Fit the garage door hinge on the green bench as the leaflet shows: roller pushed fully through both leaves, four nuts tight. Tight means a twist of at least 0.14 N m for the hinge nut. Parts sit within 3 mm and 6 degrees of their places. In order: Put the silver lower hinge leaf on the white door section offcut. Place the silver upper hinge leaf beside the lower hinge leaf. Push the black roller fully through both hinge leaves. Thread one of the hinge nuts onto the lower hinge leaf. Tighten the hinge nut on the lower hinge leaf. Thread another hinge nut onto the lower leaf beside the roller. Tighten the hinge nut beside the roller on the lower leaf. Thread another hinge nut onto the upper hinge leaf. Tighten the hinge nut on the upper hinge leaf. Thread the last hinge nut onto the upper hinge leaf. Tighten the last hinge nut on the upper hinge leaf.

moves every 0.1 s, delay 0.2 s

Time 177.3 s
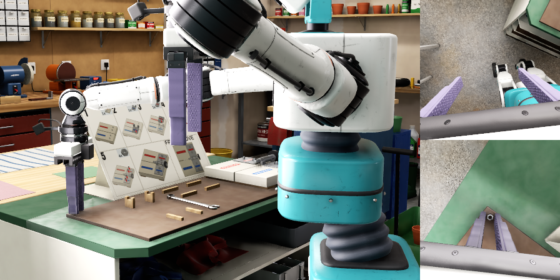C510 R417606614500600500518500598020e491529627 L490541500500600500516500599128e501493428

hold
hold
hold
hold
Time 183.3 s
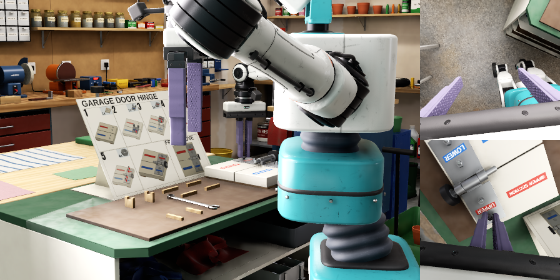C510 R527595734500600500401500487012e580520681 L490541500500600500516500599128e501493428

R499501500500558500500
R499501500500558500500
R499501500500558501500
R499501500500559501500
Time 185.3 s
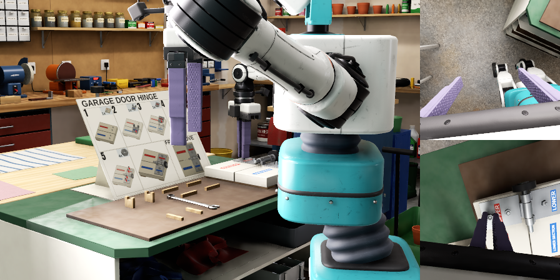C510 R526596734500600500536500407012e579520681 L490541500500600500516500599128e501493428

R500500500500542501500
R500500500500524501500
hold
R499500500500501500500
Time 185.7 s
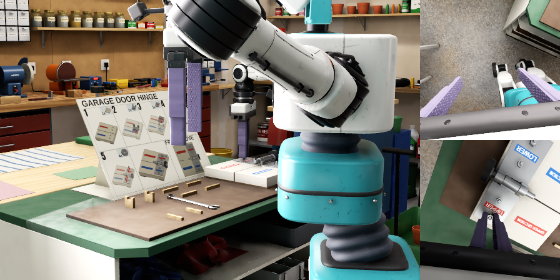C510 R526596734500600500460500408012e580520681 L490541500500600500516500599128e501493428

hold
hold
R500500500500500500510
R500500500500500500507
hold
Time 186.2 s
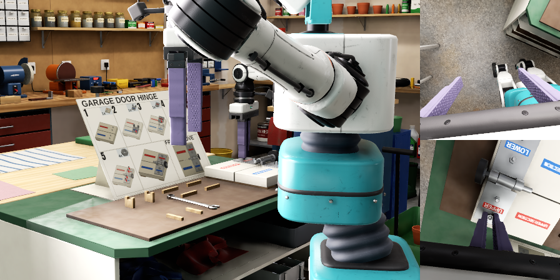C510 R526596734500600500454500411012e580520681 L490541500500600500516500599128e501493428

hold
R500500500500496500500
R500500500500475500500
R500499500500453500500
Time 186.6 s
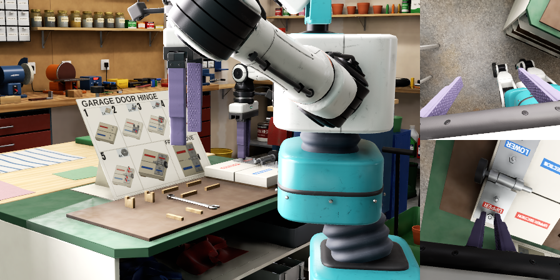C510 R526596734500600500455500411019e580520681 L490541500500600500516500599128e501493428

R501499500500443500500
R501500500500441500500
R500500500500442500500
R500500500500442500500
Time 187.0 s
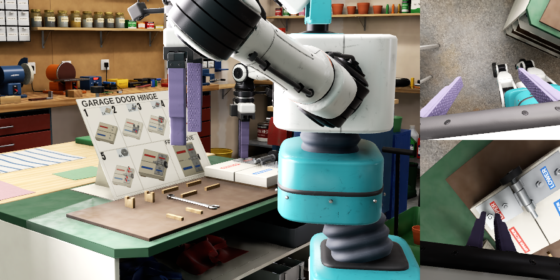C510 R526595734500600500534500406019e580519681 L490541500500600500516500599128e501493428

R500500500500441500500
R500500500500441500500e500504500 Le500500499
R500500500500442500500
R499500500501442500500
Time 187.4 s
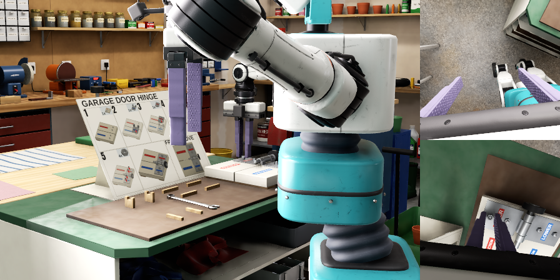C510 R527595734500600500591500458019e580519681 L490541500500600500516500599128e501493428

R501501500501442499500
R500500500500442500500
R500500500500441500500
R500500500500441500500
